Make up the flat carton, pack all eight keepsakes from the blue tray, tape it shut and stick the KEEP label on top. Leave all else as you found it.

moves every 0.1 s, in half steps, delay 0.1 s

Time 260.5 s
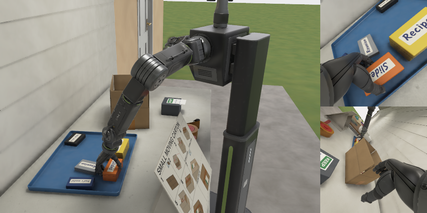C523 R501627697468593481453467418070t513498604i517580605m504581605r490582602l477582589e589577696 L454680495535593508593466483060t513497604i518424605m503424605r489423602l477428593e494568470

Li500505500m500505500r500505500
Lt500498500i500501500m500500501r500506500l500501500
Lt500482499i500506500m500502500l500499500
Lt501467495i500513499m500506499
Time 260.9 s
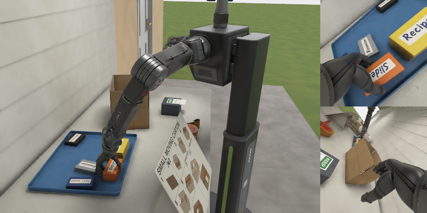C523 R501627697468593481453467418070t513498604i517580605m504581605r490582602l477582589e589577696 L453680495535593508593466483057t513496604i518427605m503426606r489428602l477430592e494568470

Lt503457490i500520498m500511498r501505500
Lt502461490i499521498m500511498r501506500
Lt502460489i499524497m500514498l500503500
Lt502461489
hold
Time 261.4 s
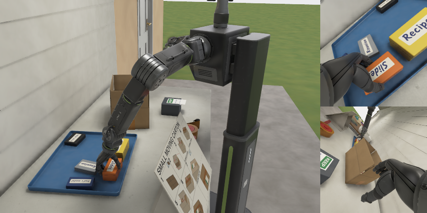C523 R501627697468593481453467418070t513498604i517580605m504581605r490582602l477582589e589577696 L453679495535593508593467483053t514492604i517427605m503426605r489427602l477430591e494567470

Lr500507499l500503500
hold
L502492499
L503478500
L503456500t501461489r501507500l500501500e527480483
Re496496501 L502434499e542470477
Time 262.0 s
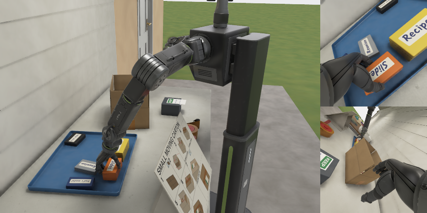C523 R501627697468593481453467418070t513498604i517580605m504581605r490582602l477582589e589576696 L453678495535593508593466483053t515492604i517427605m503426605r489428602l477431591e497566468

L503418500e550468477
L503412500499498498500e558470475
L501418502t499461489
L503434500
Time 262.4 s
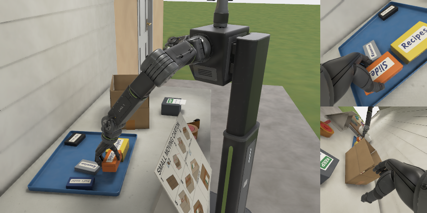C523 R501627697468593481453467418070t513498604i517580605m504581605r490582602l477582589e588576696 L453665495535593508593466484053t515492604i517426605m503426605r489428602l477431591e506561464

L503454500502500499500
hold
hold
hold
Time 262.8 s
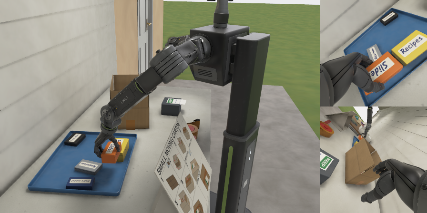C523 R501627697468593481453467418070t513498604i517580605m504581605r490582602l477582589e588576696 L454658495536593508593466484053t514492604i517427605m503426605r489428602l477431591e509559463

hold
Lt498461489i501524497m501514498
R503492500e500496500 L503490500e500494500
R503480500e500484500 L503478500e499480498
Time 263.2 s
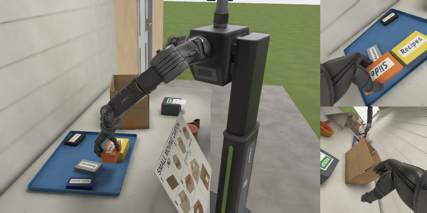C523 R501627697468593481453467418070t513498604i517580605m504581605r490582602l477582589e588576696 L454658495536593509593466484053t513492604i518427605m503426606r489427602l477430591e509559463

R503462500e500468500 L502462499e500466500
R504446499e500456500 L502446499e504456499
R503440498e500448500 L502438499e504448499
R502440499e500446500 L503440500e502446499
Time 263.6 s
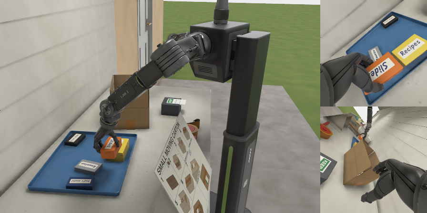C523 R501619697468593481453467418070t513498604i517580605m504581605r490582602l477582589e589570696 L453650495536593509593466484053t512492604i518427605m503426606r489427602l477430591e510552463

R503448500e497450500 L503446500e498450501
R503450500e497450500 L503448500e498452501
R503446500e499448498 L501444502e500450500
R503444500e497446500 L502444499t501461489r500507499e498446501
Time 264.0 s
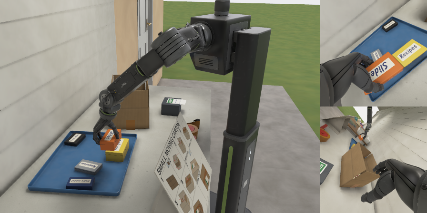C523 R501610697468593481453467418070t513498604i517580605m504581605r490582602l477582589e589561696 L453641495536593509593466484053t512492604i518427605m503426606r489427602l477430591e510544463

R503442500e497444500 L502442499e498444501
R503444500e497444500 L502442499e498444501
R502444499e497446500 L503444500e498446501
R502446499e497448500 L503446500e498448501
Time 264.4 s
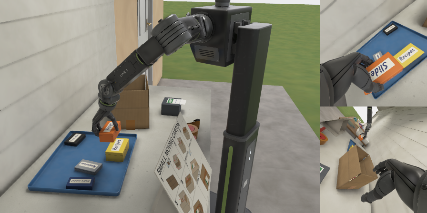C523 R501601697468593481453467418070t513498604i517580605m504581605r490582602l477582589e589552696 L453632495536593509593466484053t512492604i518427605m503426606r489427602l477430591e510535463

R502448499e499450498 L503448500e497450500
R504456499e497452500 L503456500e491450501
R504470499e496462498 L503468500e490462503
Re499480498
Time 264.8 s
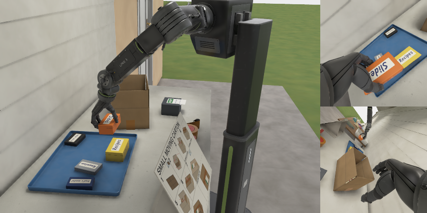C523 R501594697468593481453467418070t513498604i517580605m504581605r490582602l477582589e589544696 L454625495536593509593466484053t512492604i518427605m503426606r489427602l477430591e510526463

Lt502461489
hold
L502496499
hold
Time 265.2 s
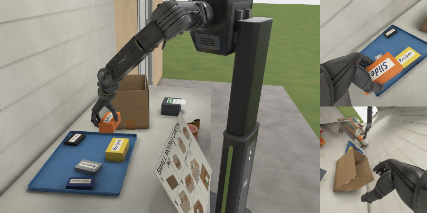C523 R501593697468593481453467418070t513498604i517580605m504581605r490582602l477582589e589543696 L453624495536593509593466484053t512492604i518427605m503426606r489427602l477430591e510526463

hold
hold
B502495500
B507486500
B513476501
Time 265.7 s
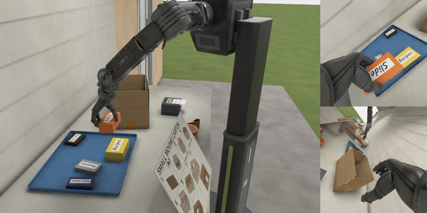C523 R501593698468593481453467418070t513498604i517580605m504581605r490582602l477582589e589543697 L454624496536593509593466484053t512492604i518427605m503426606r489427602l477430591e510526463

B518466501
B522457501
B526449501
B529444502
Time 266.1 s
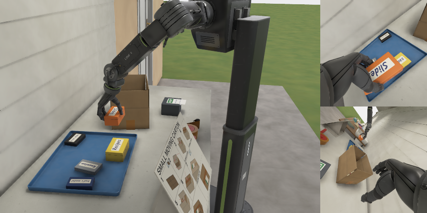C523 R504593716468593481453467418070t513498604i517580605m504581605r490582602l477582589e591543712 L457624513536593509593466484053t512492604i518427605m503426606r489427602l477430591e513526478

B530442502
B530441502
B530441502
B529444502
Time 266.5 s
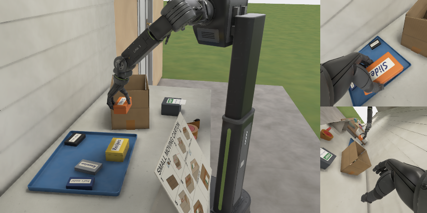C523 R508593746468593481453467418070t513498604i517580605m504581605r490582602l477582589e595543746 L462624544536593509593466485053t513492604i518427605m503426606r489427602l477430591e519526512

Lt503461489i499523497l501503501 B526450501
B522457501
B518465501
B513474501
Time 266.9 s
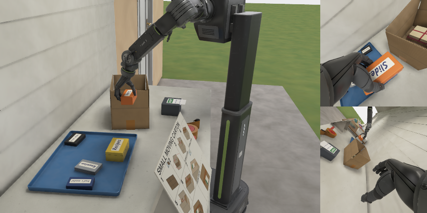C523 R511594768468593480454466418070t513498604i517580605m504581605r490582602l477582589e599543767 L466624566536593509593466486053t514492604i517427605m503426606r489428602l477431592e523526533

B508485500
hold
hold
hold
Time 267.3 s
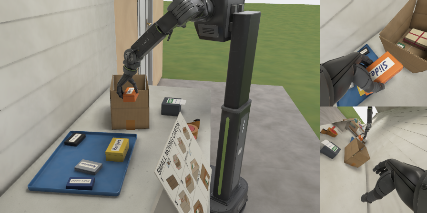C523 R511593772468593480454467418070t513498604i517580605m504581605r490582602l477582589e599543771 L467624569536593509593466485053t514492604i517427605m503427606r489428602l477431592e523526537

Lt500461489r501507500l500502500
hold
hold
hold
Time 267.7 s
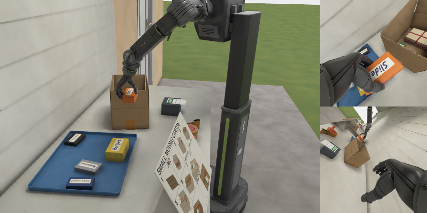C523 R511593771468593480454467418070t513498604i517580605m504581605r490582602l477582589e599543771 L466624569536593509593466485053t514492604i517427605m503427606r489428602l477431592e523526537

hold
hold
L502488506500506500500t499461489
L502472520500514500500
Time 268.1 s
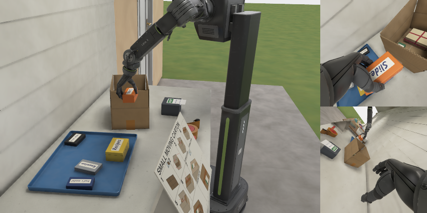C523 R511593771468593480454467418070t513498604i517580605m504581605r490582602l477582589e599543771 L466624569536593509593466485053t514492604i517427605m503427606r489428602l477431592e523526537

L503446545500530500500
L504424566500546500500
L505414585500560500500
L506414597500568500500
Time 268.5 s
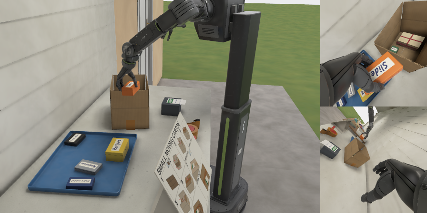C523 R511593771468593480454467418070t513498604i517580605m504581605r490582602l477582589e599543771 L466613578537593500587466465053t514492604i517427605m503426606r489428602l477431592e524524537

L506428604503574500500
L506444607503576500500
L504468608502576499500
L504488608502576499500
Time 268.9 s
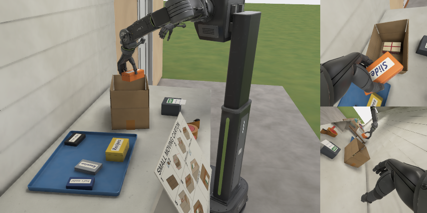C523 R511593771468593480454467418070t513498604i517580605m504581605r490582602l477582589e599543771 L467604594533593485565466432053t514492604i517427605m503426606r489428602l477431592e517525539

L507510609502576499500
L507530606502576499500
L509550605501574502500t499461489m501514498
L509564597501570502500
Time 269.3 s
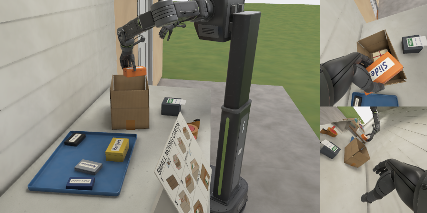C523 R511593771468593480454467418070t513498604i517580605m504581605r490582602l477582589e599543771 L467608612525593473530466411053t513492604i517427605m503426606r489428602l477431592e502531547

L506560577501554502500
L506548553501538502500
L504546526
L505552511
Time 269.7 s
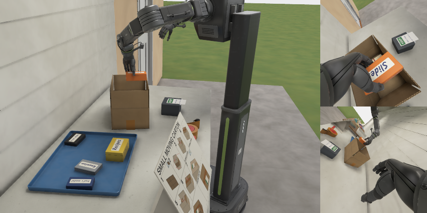C523 R511593772468593480454467418070t513498604i517580605m504581605r490582602l477582589e599543771 L467617622517593467506466406053t513492604i517427605m503426606r489427602l477431592e492537556

L502574503
L503596500e469532539
L502612499500500500500
L500618500
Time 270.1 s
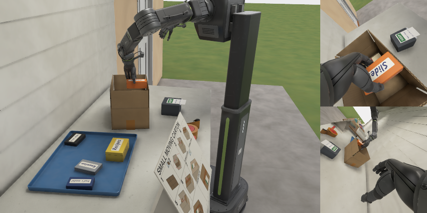C523 R511593771468593481454467418070t513498604i517580605m504581605r490582602l477582589e599543771 L467632623517593467505466406053t513492604i517427605m504426606r489427602l477431592e487541561

L502620499
L503620498
L503620498
L503620498
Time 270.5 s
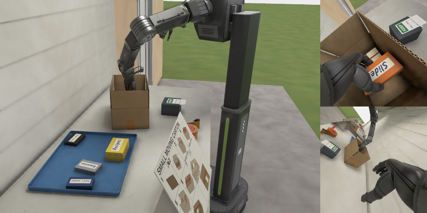C523 R511593771468593480454467418070t513498604i517580605m504581605r490582602l477582589e599543771 L467652623517593467505466406053t513492604i517427605m504426606r489427602l477431592e483551569

L503616498e492572560
L502610499
L502590499
L502568499
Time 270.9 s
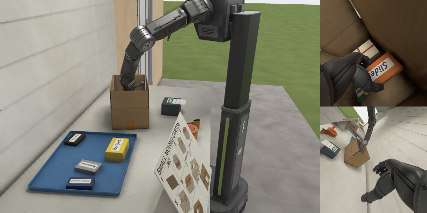C523 R511593771468593480454467418070t513498604i517580605m504581605r490582602l477582589e599543771 L467671623517593467504466406053t513492604i517427605m504426606r489427602l477431592e483563579

L502548499
L502534499
L503520498l499503501
hold
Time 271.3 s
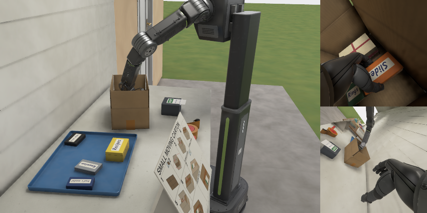C523 R511593771468593480454467418070t513498604i517580605m504581605r490582602l477582589e599543771 L467678623517593468505466406053t513492604i517427605m504426606r489427602l477431592e484568582

hold
Ll500502500
hold
hold
hold
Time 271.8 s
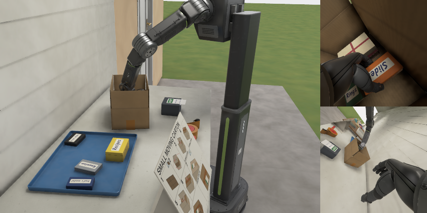C523 R511593771468593480454467418070t513498604i517580605m504581605r490582602l477582589e599543771 L467678623516593467505466406053t513492604i517427605m504426606r489427602l477430592e485568582

Lt499470493i500518498m501511498r500505500
Lt499489499i500506500m500504500r500502500l500501500
Lt500501500i500499500m500499500r500499500l500499500
Li500498500m500498500
Lt500501500i500498500m500498500r500498500l500497500
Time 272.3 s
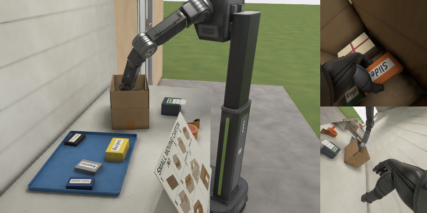C523 R511593771468593480454467418070t513498604i517580605m504581605r490582602l477582589e599543771 L467678623516593467505466406056t513495604i517426605m503425606r489426602l477430592e485568582

Lt500501500i500498500m500498500r500497500
Lt500506500i500495500m500495500r500494500l500494499
Lt500510500i500491500m500491500r500490500l500491498
Lt500508500i500493500m500493499r500493500
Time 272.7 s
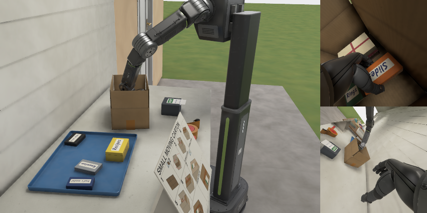C523 R511593771468593480454467418070t513498604i517580605m504581605r490582602l477582589e599543771 L467678623516593467505466406064t512498604i517422605m504421606r489422603l477425591e485568582

Lt500504500i500498500m500498499r500498500l500495498
L502496499t501500500i500502500m500502499
L500480500t500499500
L498458501
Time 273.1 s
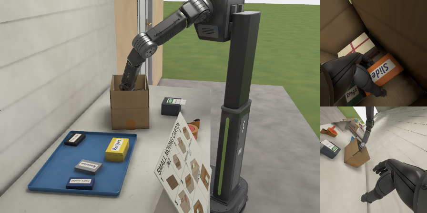C523 R511593771468593480454467418070t513498604i517580605m504581605r490582602l477582589e599543771 L467678623516593467505466406073t513504604i517418606m503418605r489418603l477418589e484568582

L498426501
L501398502e484426460
L503372500
L504356499
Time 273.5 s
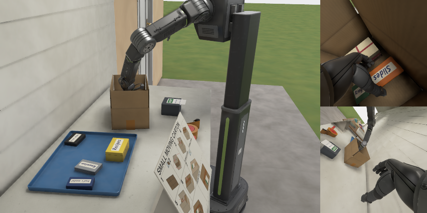C523 R511593771468593480454467418070t513498604i517580605m504581605r490582602l477582589e599543771 L467665623516593467505466406072t513503604i517418605m503419605r489418603l477418589e482557575

L504348499
L504346499
L503346498
L502354499
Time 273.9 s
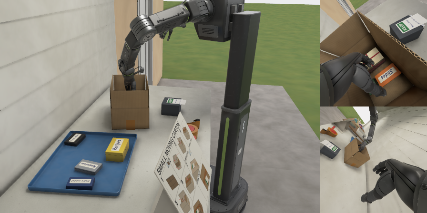C523 R511593771468593480454467418070t513498604i517580605m504581605r490582602l477582589e599543771 L467641623516593468505467406072t512503604i517418605m503419605r489418603l477418589e486543563

L502378499
L502410499
L503446500
hold
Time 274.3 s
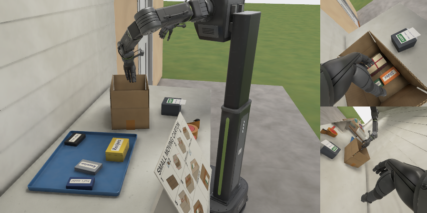C523 R511593771468593480454467418070t513498604i517580605m504581605r490582602l477582589e599543771 L467622623516593468505466406072t512503604i517418605m503419605r489418603l477418589e490538557

hold
hold
hold
hold
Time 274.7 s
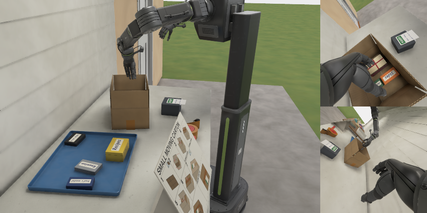C523 R511593771468593480454467418070t513498604i517580605m504581605r490582602l477582589e599543771 L467620623516593467505466406072t512503604i517418605m503419605r489418603l477418589e490537557

L503498498
hold
L503498498
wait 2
R502478499 L503478498
R502454499 L504454499
R503422498 L503422500
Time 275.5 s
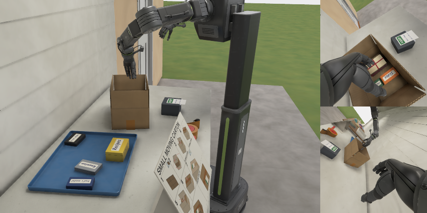C523 R511590771468593480454467418070t513498604i517580605m504581605r490582602l477582589e599542772 L467617623516593467505466406072t512503604i517418605m503419605r489418603l477418589e491536556

R504402499 L503404500
R503406498 L502406499
R502424499 L502424499
R502454499 L502454499
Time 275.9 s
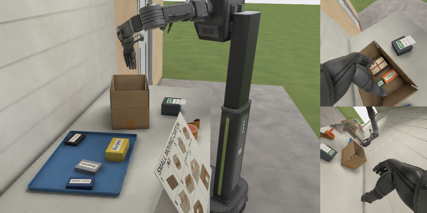C523 R511576771468593481454467418070t513498604i517580605m504581605r490582602l477582589e601536772 L467603623516593468505466406072t512503604i517418605m503419605r489418603l477418589e494533553

hold
L502492499
hold
hold
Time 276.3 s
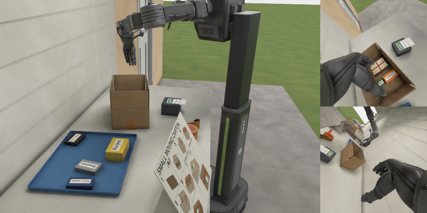C523 R511573771468593480454467418070t513498604i517580605m504581605r490582602l477582589e601535772 L467600623516593467505466406072t512503604i517418605m503419605r489418603l477418589e495533553

hold
hold
hold
R504500499
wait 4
